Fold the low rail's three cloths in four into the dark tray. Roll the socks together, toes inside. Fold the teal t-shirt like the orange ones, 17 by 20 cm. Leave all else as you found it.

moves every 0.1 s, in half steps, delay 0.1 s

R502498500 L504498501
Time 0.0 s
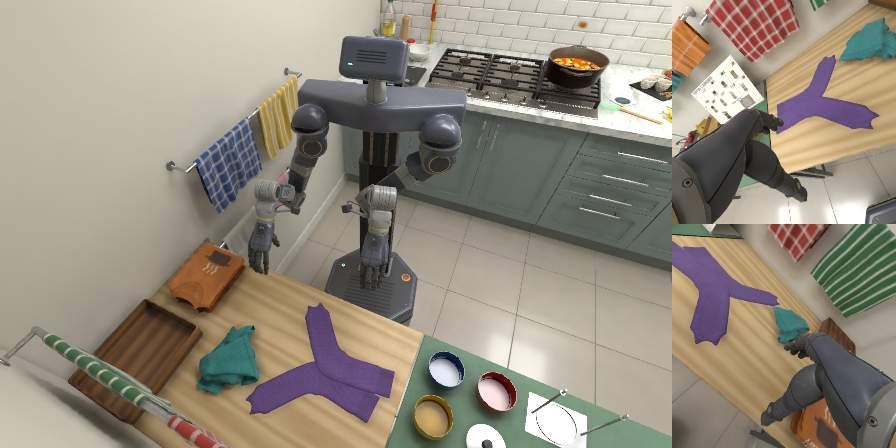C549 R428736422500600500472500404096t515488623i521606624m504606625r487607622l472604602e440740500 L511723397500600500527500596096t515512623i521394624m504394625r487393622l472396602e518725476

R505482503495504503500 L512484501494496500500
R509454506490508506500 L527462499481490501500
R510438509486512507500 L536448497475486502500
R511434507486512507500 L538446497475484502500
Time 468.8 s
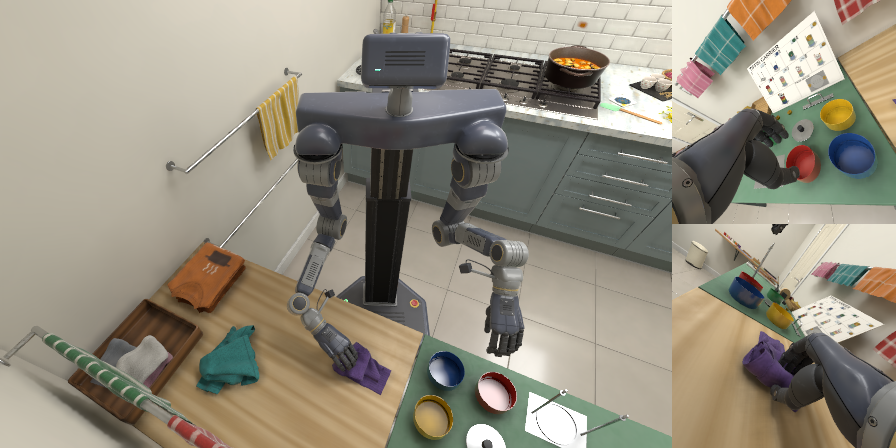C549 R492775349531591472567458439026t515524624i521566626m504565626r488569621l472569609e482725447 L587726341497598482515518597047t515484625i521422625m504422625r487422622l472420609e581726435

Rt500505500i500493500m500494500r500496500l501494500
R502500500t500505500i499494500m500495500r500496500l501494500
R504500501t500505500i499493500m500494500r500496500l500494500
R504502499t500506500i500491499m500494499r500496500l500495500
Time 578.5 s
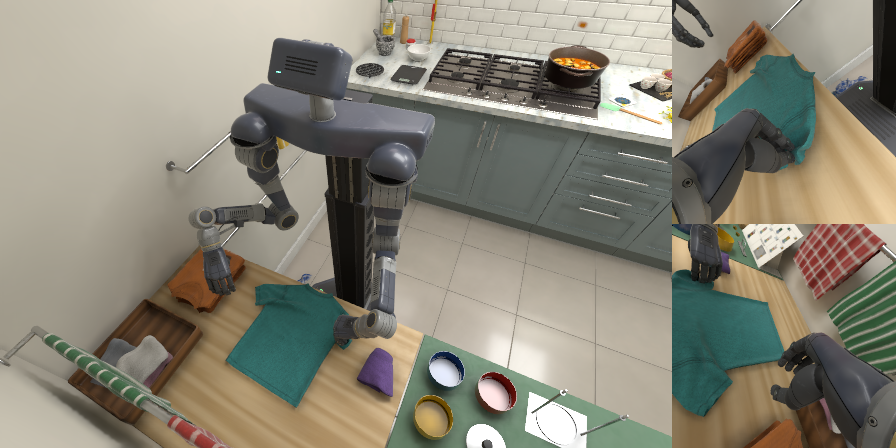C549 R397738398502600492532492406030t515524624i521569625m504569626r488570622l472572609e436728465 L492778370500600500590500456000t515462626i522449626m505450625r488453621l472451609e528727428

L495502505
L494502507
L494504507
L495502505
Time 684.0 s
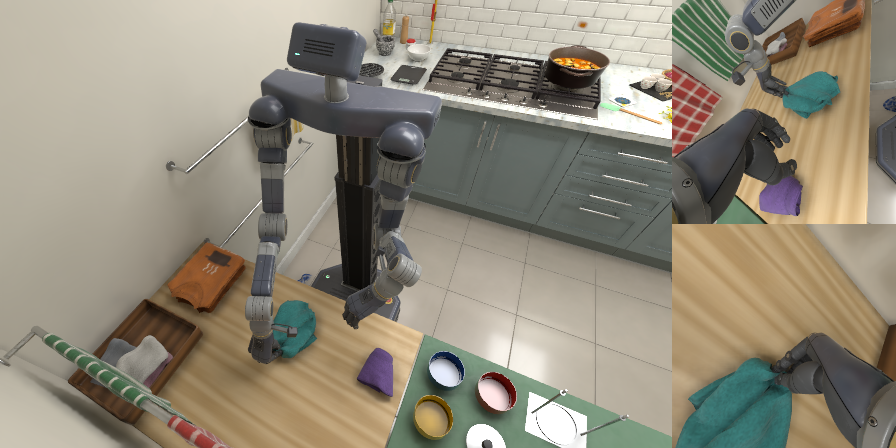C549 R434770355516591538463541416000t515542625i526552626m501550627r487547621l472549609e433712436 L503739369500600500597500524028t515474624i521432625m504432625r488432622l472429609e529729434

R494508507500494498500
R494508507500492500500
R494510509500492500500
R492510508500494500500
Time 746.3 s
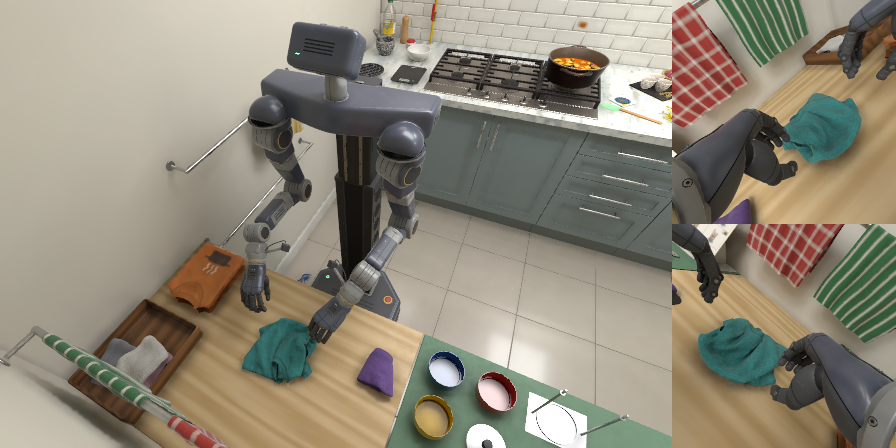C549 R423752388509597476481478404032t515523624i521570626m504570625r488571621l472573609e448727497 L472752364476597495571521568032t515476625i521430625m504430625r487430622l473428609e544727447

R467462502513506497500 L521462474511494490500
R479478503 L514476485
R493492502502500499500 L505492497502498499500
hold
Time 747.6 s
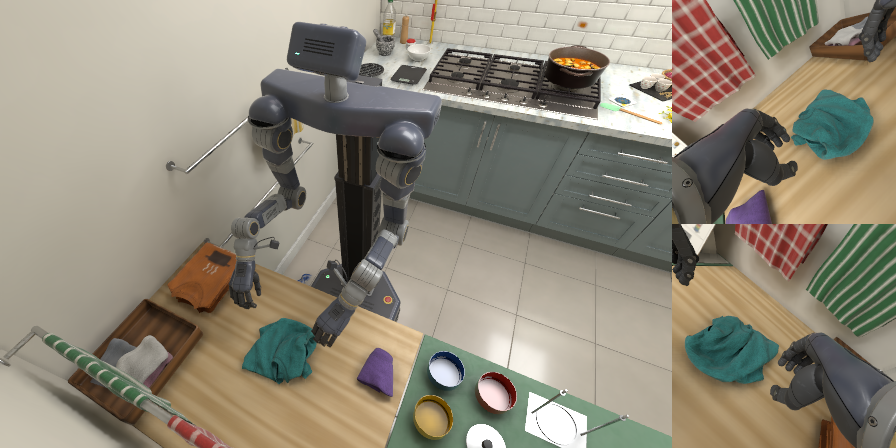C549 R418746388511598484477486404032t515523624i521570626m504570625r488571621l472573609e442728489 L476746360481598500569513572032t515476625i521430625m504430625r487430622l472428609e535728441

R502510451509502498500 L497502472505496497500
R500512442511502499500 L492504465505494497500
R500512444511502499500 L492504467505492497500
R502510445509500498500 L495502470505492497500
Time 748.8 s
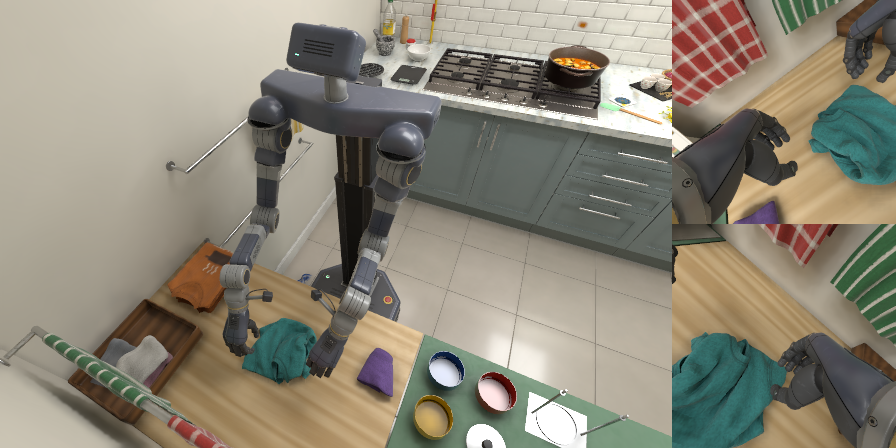C549 R419755354515599506473509404030t515524624i521569626m504569625r488570621l472572609e422721454 L472749340487598512557498582032t515476625i521430625m504430625r487430622l473428609e517726424

R502526468508502500500 L487508476507488496500
R500526467508502500500 L487510476505490495500
R500526467508504500500 L487510476505490495500
R503526466508504500500 L487510476507488496500
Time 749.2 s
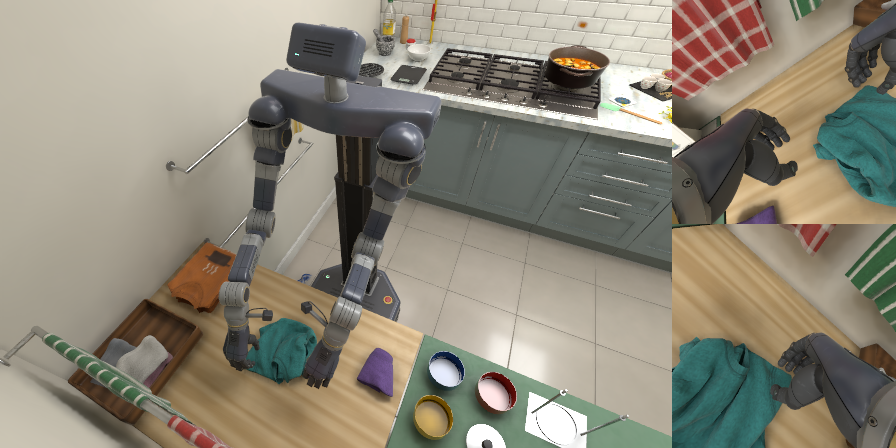C549 R419762347515598513471517406030t515524624i521569626m504569625r488570621l472572609e421716445 L469752334489598516550491586032t515476625i521430625m504430625r487430622l472428609e511723418

R502526469506502500500 L487508478507488496500
R501522482504502501500 L493506486505492497500
R501518496 L498504493500496498500
R501516502 L499504498500496498500
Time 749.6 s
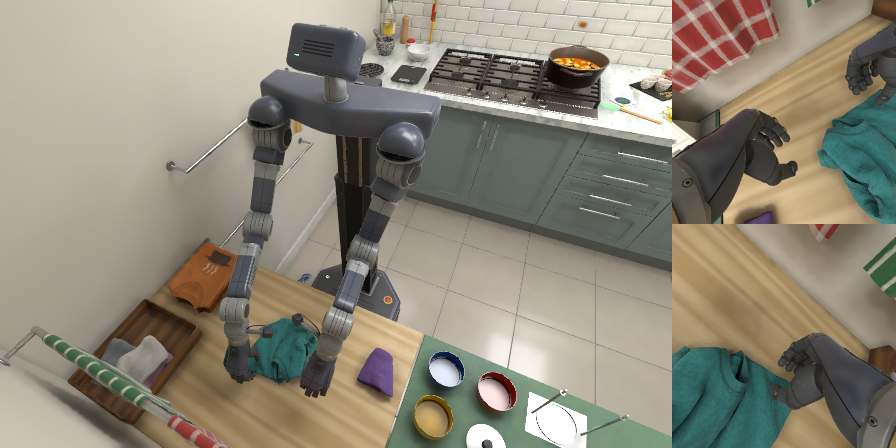C549 R419768341516597517469521407030t515524624i521569626m504569625r488570621l472572609e422710436 L467754330491597520543485589032t515476625i521430625m504430625r487430622l472428609e507720413

R501516504 L498504500
R501516502 L497504497500498498500
R500518500 L497504495502496499500
R500518500 L499504496502496499500
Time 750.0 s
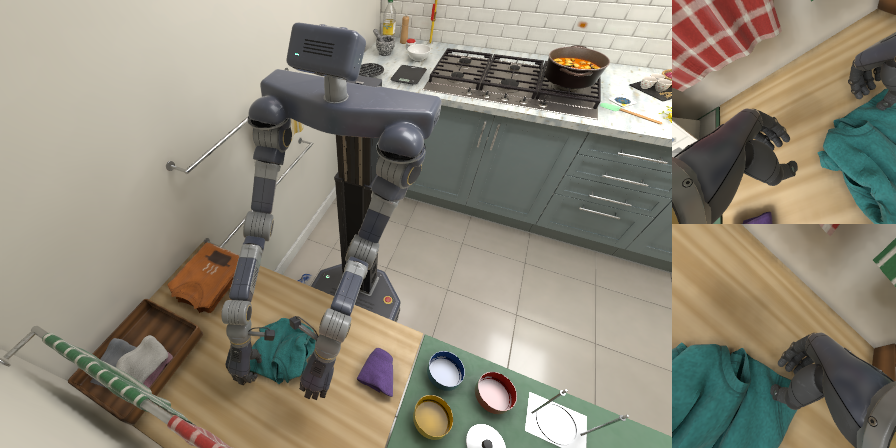C549 R419772341515597517469521407030t515524624i521569626m504569625r488570621l472572609e422710436 L466755329492597521541484590032t515476625i521430625m504430625r487430622l472428609e507720412

R501514502 L499504498
R501508502 L498502500500498500500
hold
hold
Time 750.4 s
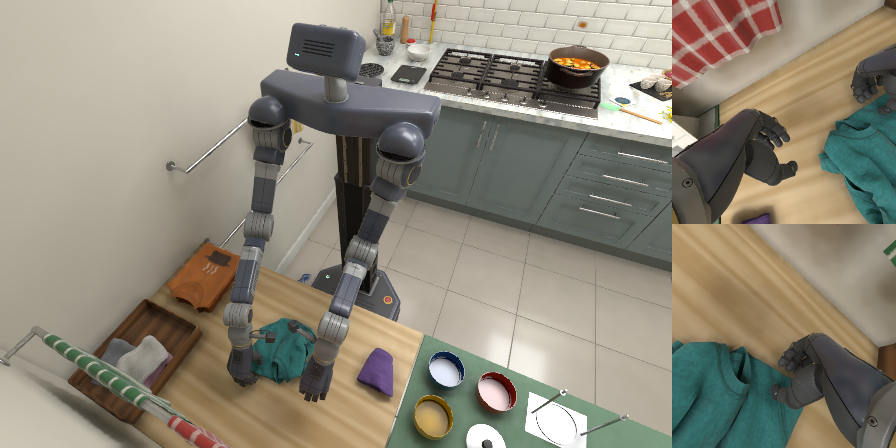C549 R419775341515597517469521407030t515524624i521569626m504569625r488570621l472572609e423709435 L466756328492597522539483590032t515476625i521430625m504430625r487430622l472428609e506719411

L501498502
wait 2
R501496504
hold
R499498504
R499498504
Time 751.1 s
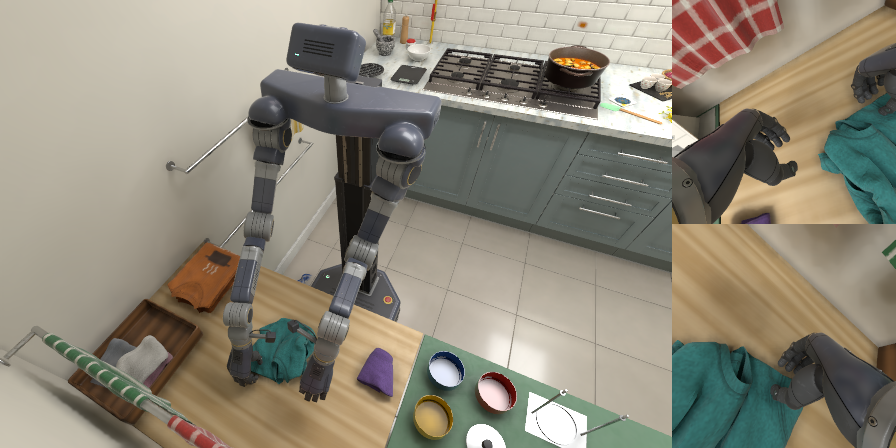C549 R419774341515597517469521407030t515524624i521569626m504569625r488570621l472572609e423709435 L466756328491597522539483590032t515476625i521430625m504430625r487430622l472428609e506719411

hold
hold
hold
R501502502
hold
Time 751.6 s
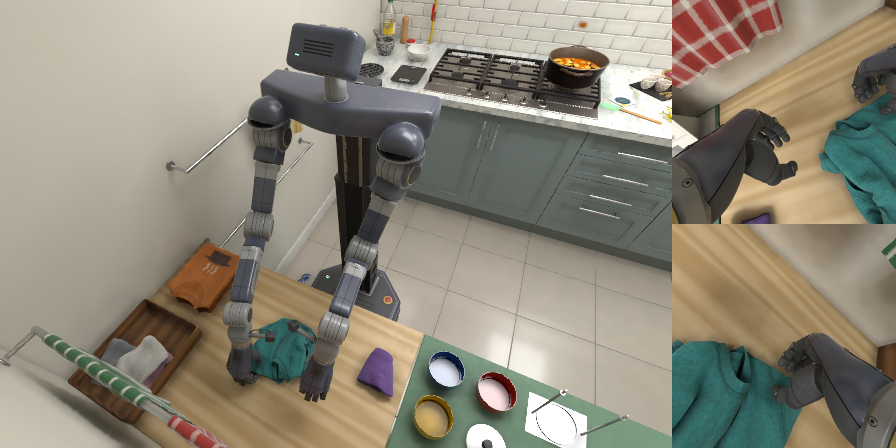C549 R419774341515597517469521407030t515524624i521569626m504569625r488570621l472572609e423710435 L466756328492597522539483590032t515476625i521430625m504430625r487430622l472428609e506719411

R501502502
R501504502
R500504502
R500502502
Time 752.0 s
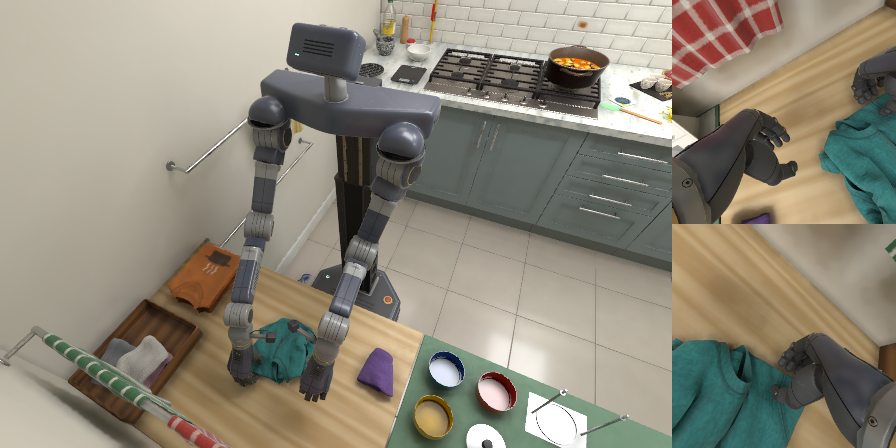C549 R419776341515597517469521407030t515524624i521569626m504569625r488570621l472572609e423709435 L466756328492597522539483590032t515476625i521430625m504430625r487430622l473428609e506719411

R501502502
R501504502
R500504502
R500502502
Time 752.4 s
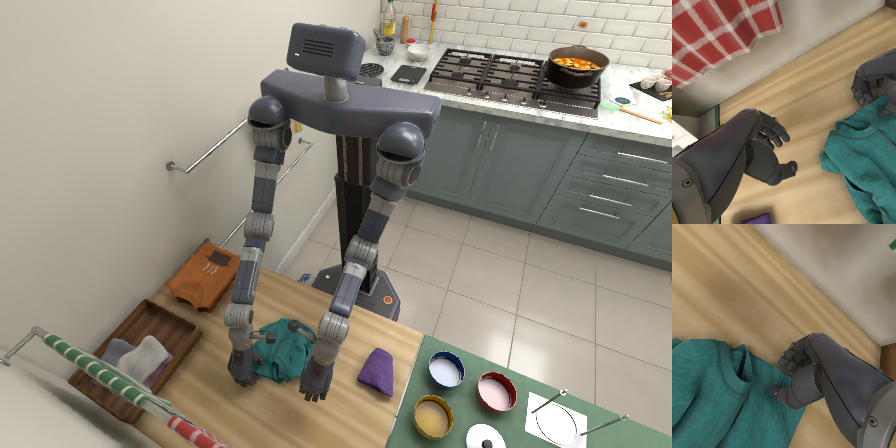C549 R419777341515597517469521407030t515524624i521569626m504569625r488570621l472572609e423709435 L466756328492597522539483590032t515476625i521430625m504430625r487430622l473428609e506719411

R501502502
R501504502
Rm500501501
R501498502i500501500m500502501
hold
Rm501503501
hold
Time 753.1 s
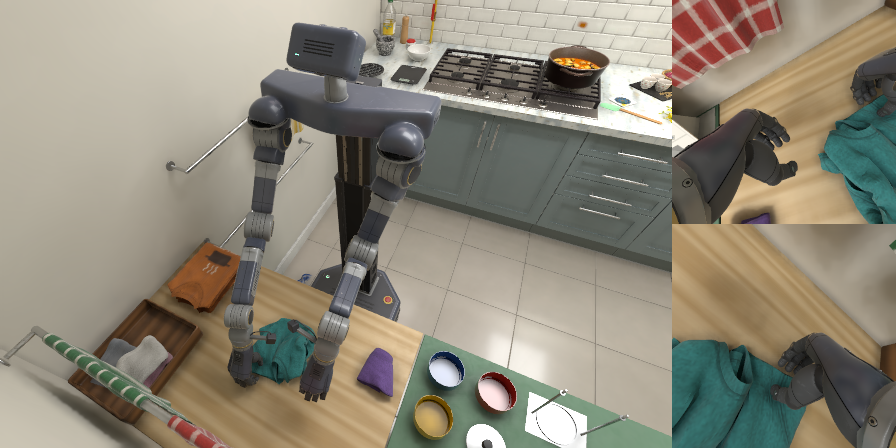C549 R419777341515597517469521407029t515524624i521569625m504568625r488570621l472572609e423709435 L466756328492597522539483590032t515476625i521430625m504430625r487430622l472428609e506719411

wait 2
R501500504t500505500i500495500m500496501r500496500l500495500
Rm499496500
Rt500505500i500494500m499495500r500496500l500495500
Rt500505500i500494500m500494500r500496500l500495500
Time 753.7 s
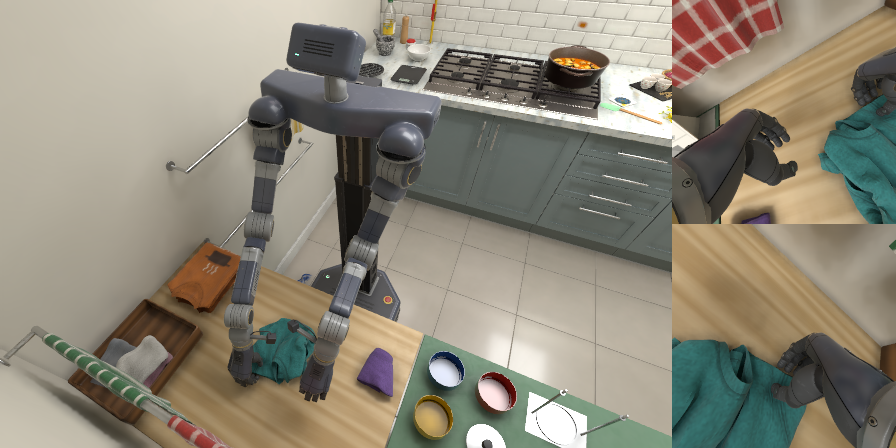C549 R419777341515597517469521407023t515528624i521566626m504566626r488567621l472568609e423709435 L466756328492597522539483590032t515476625i521430625m504430625r487430622l473428609e506719411

Ri500494500m500495500r500496500l500495500
Rt500504500i500494500m500495500r500496500l500495500
Rt500505500i500494500m500494500r500496500l501494500
Ri500494500m500495500r500496500l501495500
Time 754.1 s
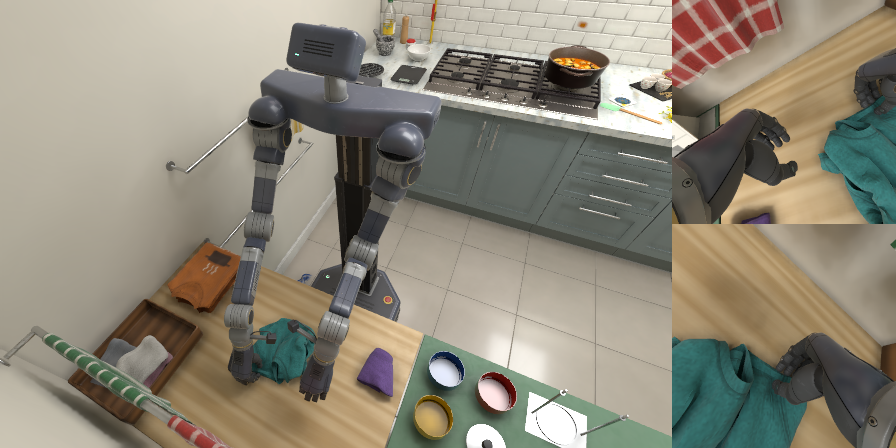C549 R419777341515597517469521407012t515532625i521559626m504560625r488562621l472562609e423709435 L466756328492597522539483590032t515476625i521430625m504430625r487430622l472428609e506719411

R501500502t500505500i500494500m500494500r500496500l500495500
Rt500505500i500493499m500494500r500496500l500495500
Rt499505500i500493498m500494500r500496500l500495500
Rt499506499m500494499r500495500l500494500
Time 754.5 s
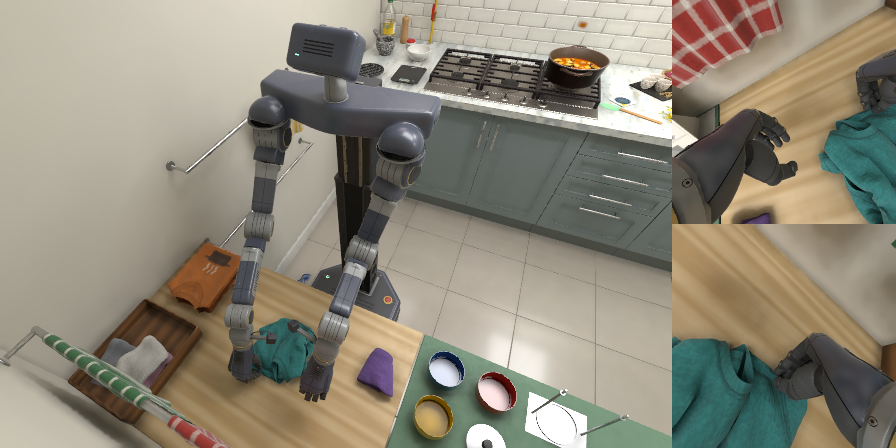C549 R419777341515597517469521407000t516537625i521552626m504553626r488557621l472555609e423709435 L466756328492597522539483590032t515476625i521430625m504430625r487430622l472428609e506719411

R500500502t500508499r500495500
Rt501511496i499495498r500493500
R501500502t503522492i499490496m501494497
Rt504531486i498485493m501491495
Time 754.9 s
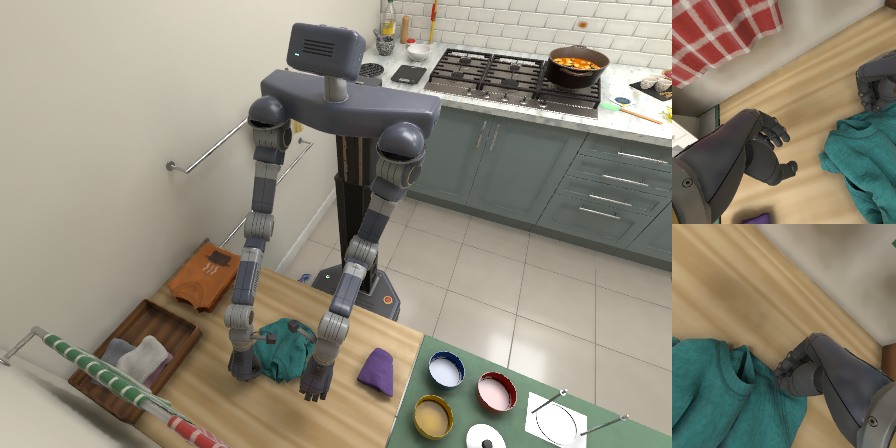C549 R419777341515597517469521407000t514538626i521549625m504550626r487550622l472549609e423709435 L466756328492597522539483590032t515476625i521430625m504430625r487430622l472428609e506719411

Rt504531485i498485493
Rt504530486
R501502504
hold
R500500506
R500500508
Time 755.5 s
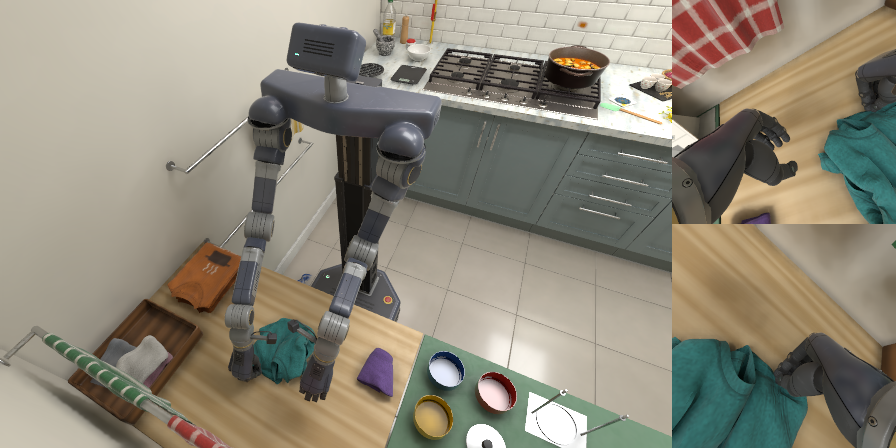C549 R419777341515597517469521407000t514542624i521549625m502550626r487547621l472549609e423709435 L466756328491597522539483590032t515476625i521430625m504430625r487430622l473428609e506719411

R500500508
R502500507
R502500507
R502500507
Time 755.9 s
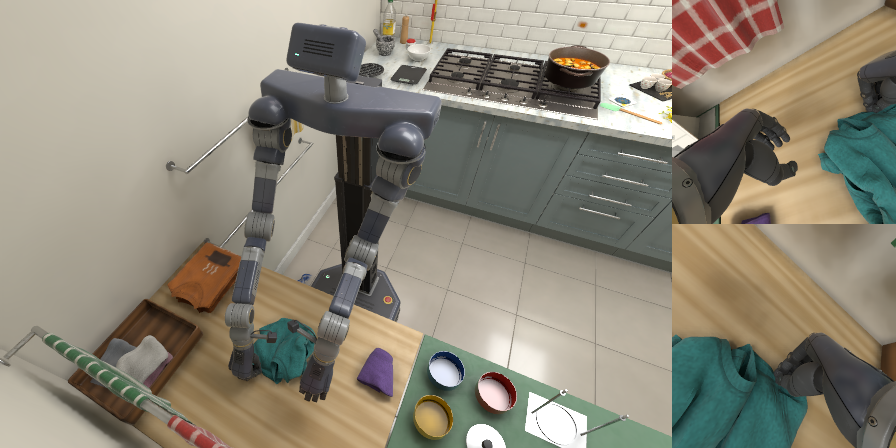C549 R419777342515597517469521407000t514543624i521549625m502551627r487547621l472549609e423710436 L466756328491597522539483590032t515476625i521430625m504430625r487430622l472428609e506719411

R502500507
R502500507
hold
hold
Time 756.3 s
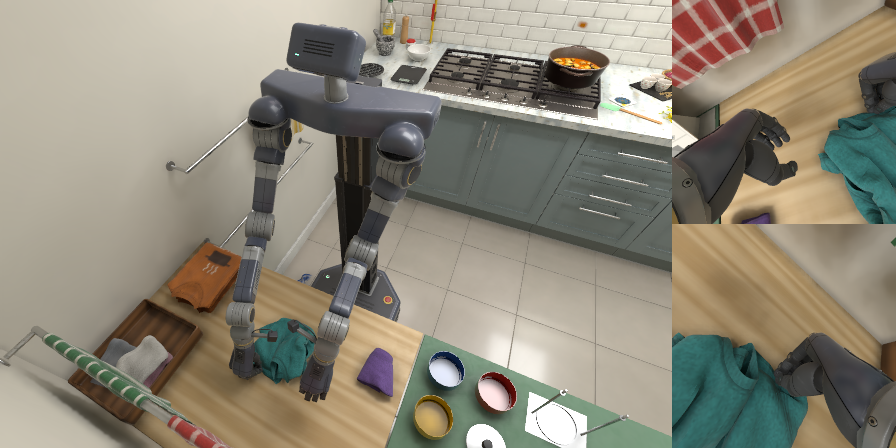C549 R420777343515597517469521407000t514543624i521549625m502551626r487547621l472549609e423711437 L466756328491597522539483590032t515476625i521430625m504430625r487430622l473428609e506719411

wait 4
R499492504
R497486505
R495484503
R495484503499498498500
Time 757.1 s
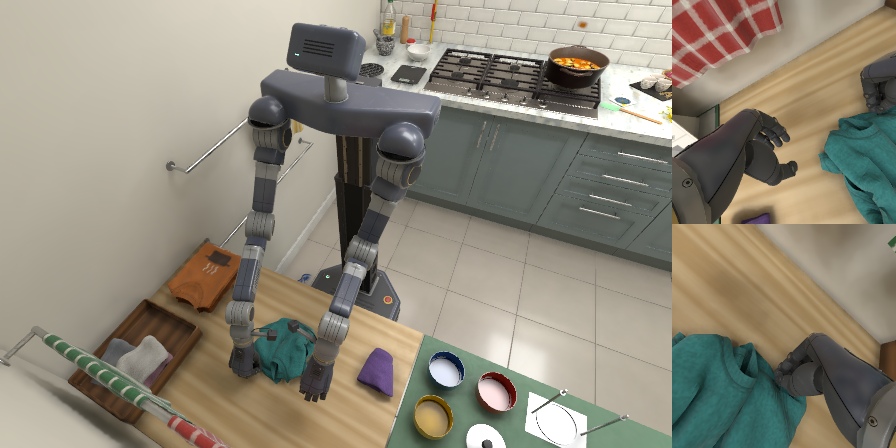C549 R419776343515597517469521407000t514543624i521549625m502551627r487547621l472549609e423711438 L466756328492597522539483590032t515476625i521430625m504430625r487430622l472428609e506719411

R495482503
R495484503
R495484503
R493484504
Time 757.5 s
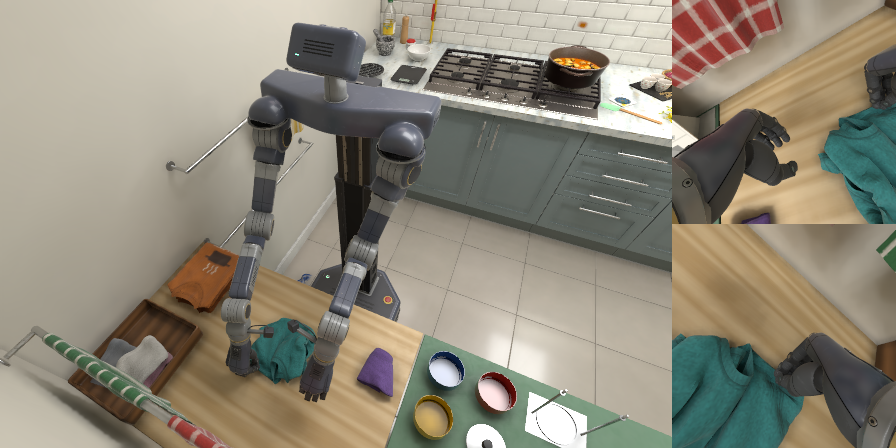C549 R418773344516597516470521407000t514543624i521549625m502551627r487547621l472549609e422712438 L466756328492597522539483590032t515476625i521430625m504430625r487430622l472428609e506719411

R488488505499494498500
R484492506495488495500
R481494510493488494500
R483494510493488494500
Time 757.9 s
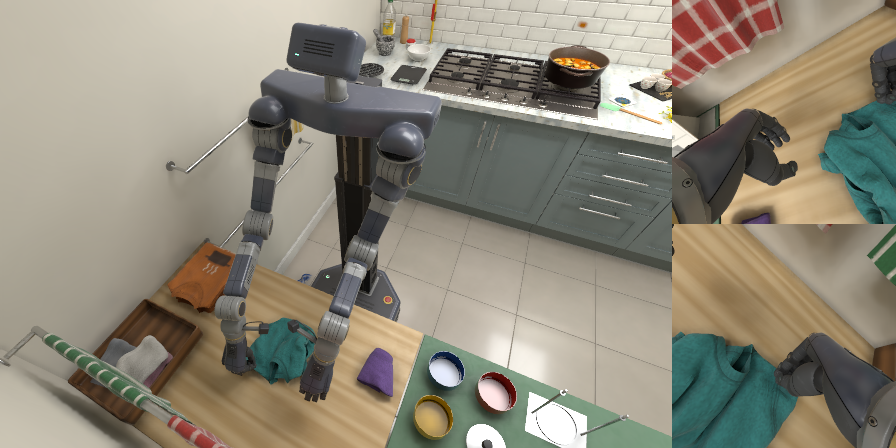C549 R416771344517597516475520405000t514543624i521549625m502551627r487547621l472549609e420712439 L466756328491597522539483590032t515476625i521430625m504430625r487430622l472428609e506719411

R482494508495486495500
R482494508495486495500
R481494510496488493500
R483494510494488492500
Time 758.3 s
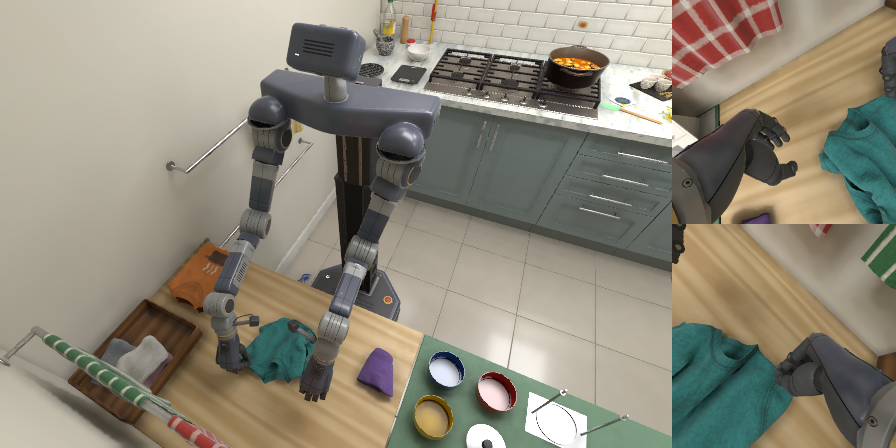C549 R411770346520597513486517402000t514543624i521549625m502551627r487547621l472549609e418712441 L466756328492597522539483590032t515476625i521430625m504430625r487430622l472428609e506719411

R481494510493486494500
R483494508495488497500
R490494506497494497500
hold
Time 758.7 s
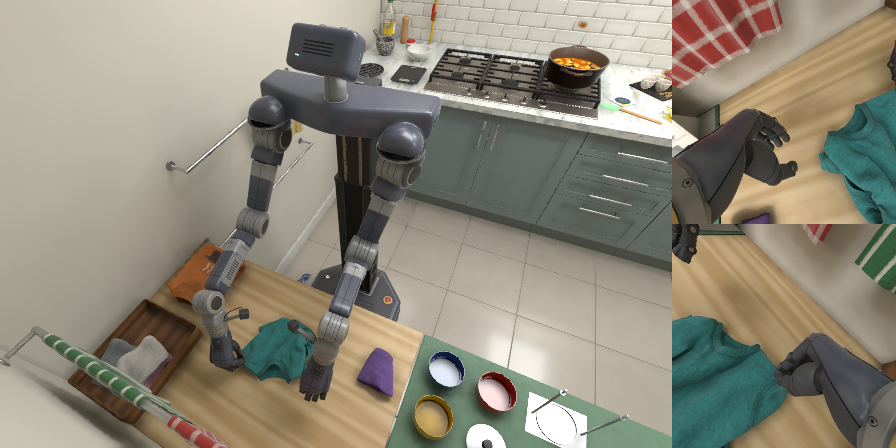C549 R407769347523597511496513401000t514543624i521549625m502551627r487547621l472549609e416712442 L466756328492597522539483590032t515476625i521430625m504430625r487430622l472428609e506719411

hold
hold
hold
L491504504504488499500
L480510505507478496500
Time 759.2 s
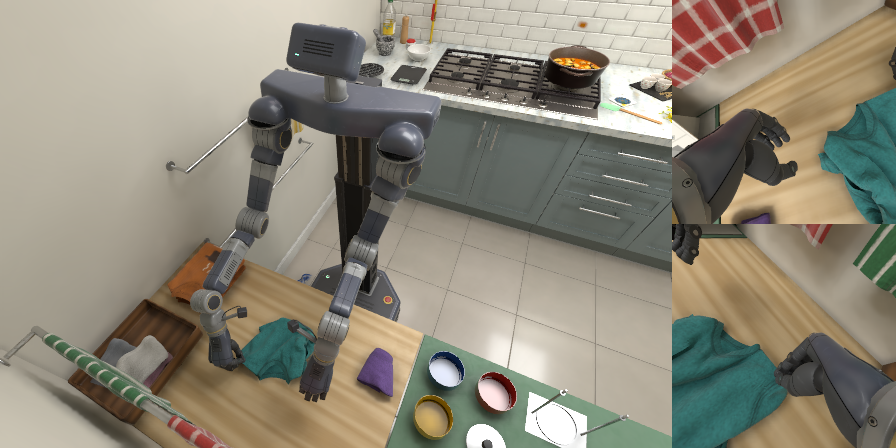C549 R407769347524596511497512401000t514543624i521549625m502551627r487547621l472549609e415712442 L466756328492597522539483590032t515476625i521430625m504430625r487430622l473428609e506719411

L476512504510476494500
L476512504509474496500
L478510505509474496500
L480510505509474496500
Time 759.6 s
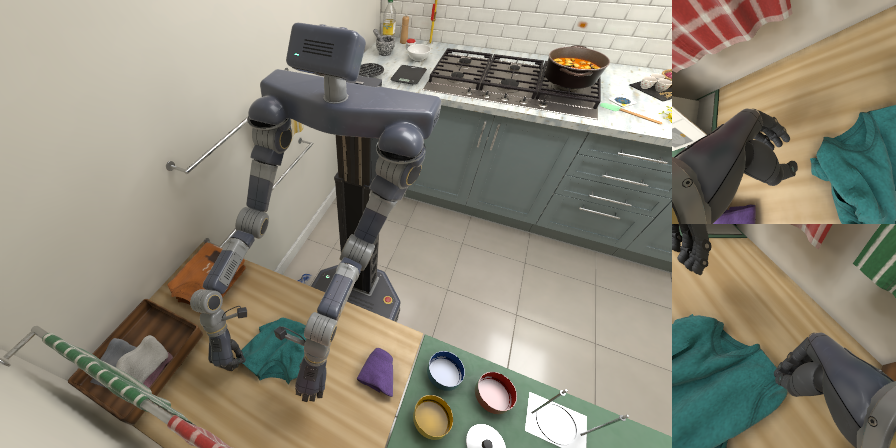C549 R407769347524596511496512401000t514543624i521549625m502551627r487547621l472549609e415712442 L461759329490596527521476595032t515476625i521430625m504430625r487430622l473428609e502717410

L478512505509474496500
L478512505510474494500
L478510505510476494500
L478512507509476496500
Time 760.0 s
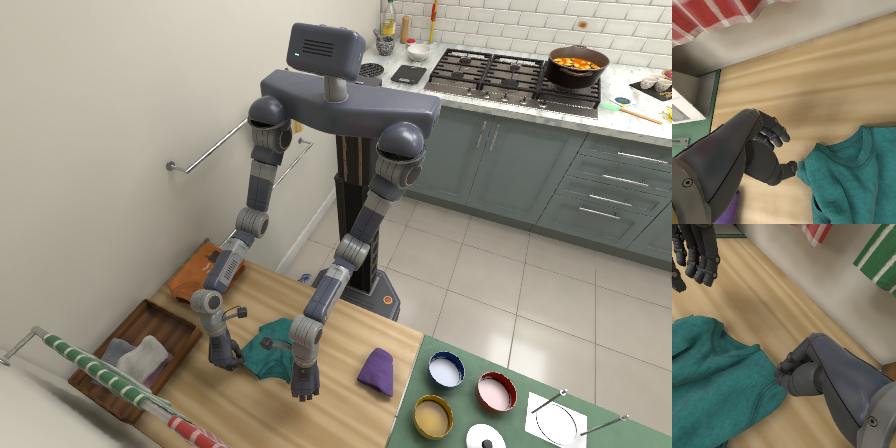C549 R407768347524596511496512401000t514543624i521549625m502551627r487547621l472549609e415712442 L456761329488594532501468595032t515476625i521430625m504430625r487430622l472428609e498713408

L478512507509474496500
L480510505509474496500
L480510505509474496500
L480512505509476496500
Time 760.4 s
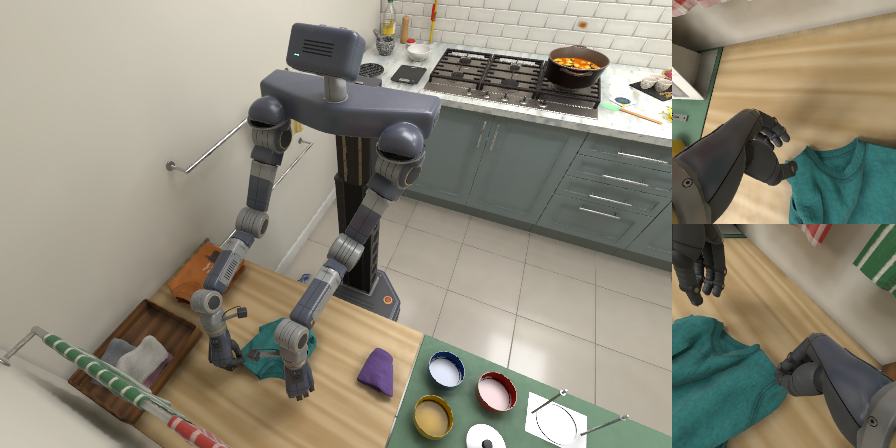C549 R407769347524596511496512401000t514543624i521549625m502551627r487547621l472549609e415712442 L450764330484592536482461590032t515476625i521430625m504430625r487430622l473428609e493709405

L489514503505486497500
L497514503
L501514504
L503516505
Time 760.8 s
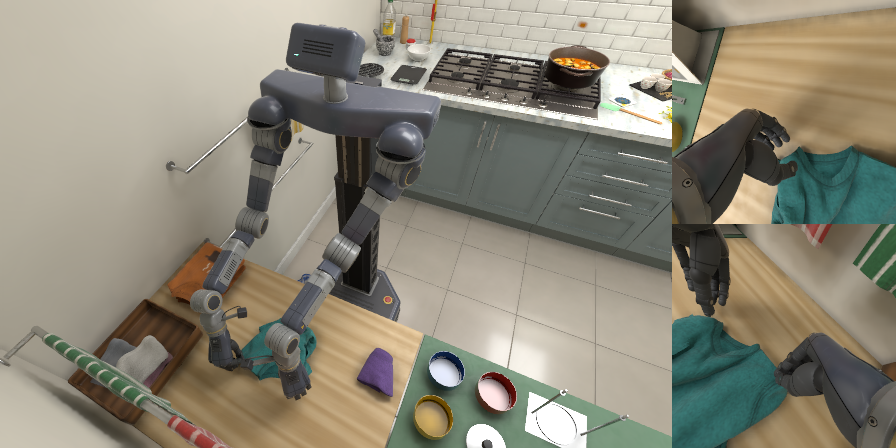C549 R407769347524596511496512401000t514543624i521549625m502551627r487547621l472549609e415712442 L447768331481591538470458586032t515476625i521430625m504430625r487430622l473428609e491705402

L501516504
L501516504
L501516504
L501514504
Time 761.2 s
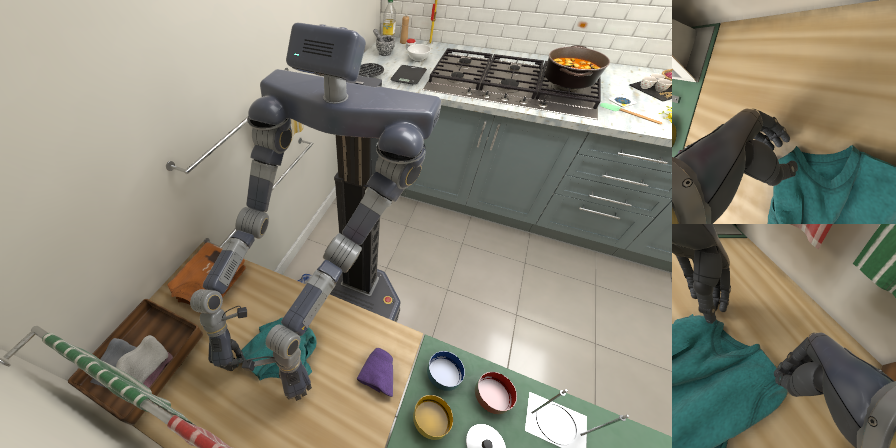C549 R407769347524596511496512401000t514543624i521549625m502551627r487547621l472549609e415712442 L447772332482591538471458586032t515476625i521430625m504430625r487430622l472428609e491706402

L501514504
L501514504
L501508502
hold
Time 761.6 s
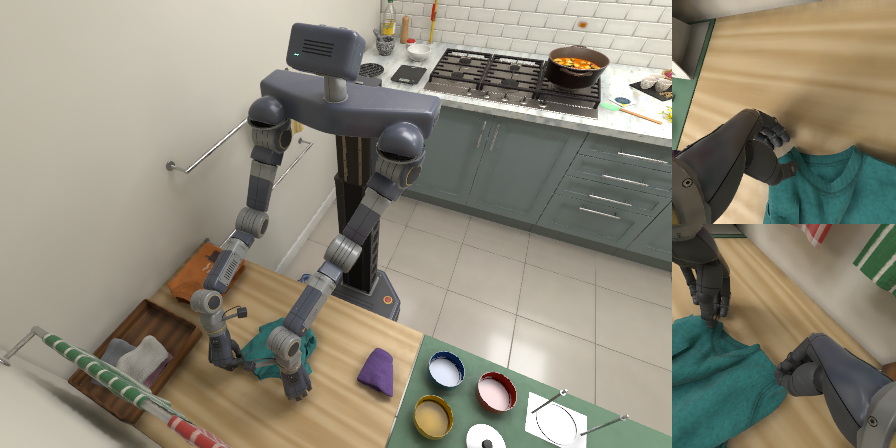C549 R407769347524596511496512401000t514543624i521549625m502551627r487547621l472549609e415712442 L447775332482591538471458586032t515476625i521430625m504430625r487430622l473428609e492706402

hold
hold
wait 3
L502498507
L504498509
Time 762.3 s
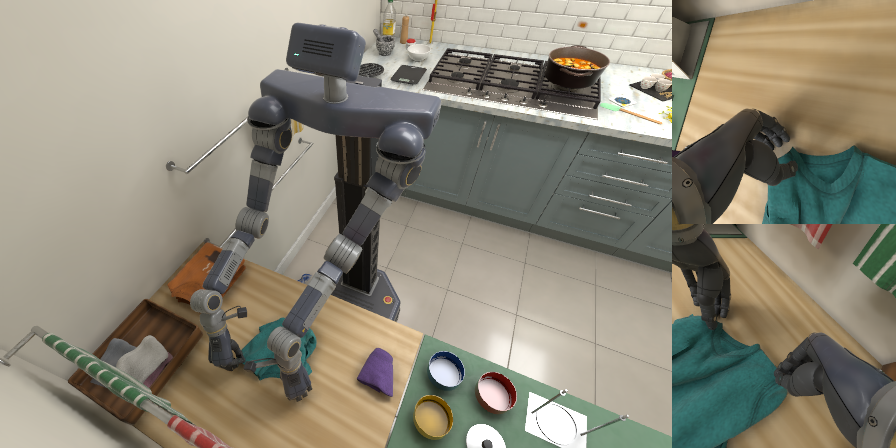C549 R407769347524596511496512401000t514543624i521549625m502551627r487547621l472549609e415712442 L447776332482591538471458586032t515476625i521430625m504430625r487430622l473428609e492706402

L506498510
L506498510
L504500509
L504498509
